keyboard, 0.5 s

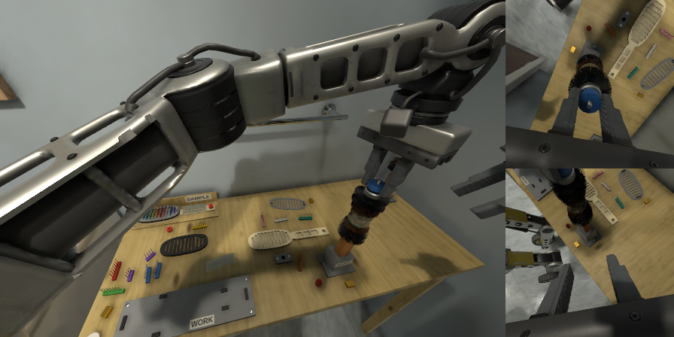R 370 211 210, -55 82 16, 28 0 96, 42. L 225 203 240, 0 100 0, -43 0 91, 26. Base. Camera 1247, 0 58 82, 100 0 0

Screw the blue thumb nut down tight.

L> r1 z18
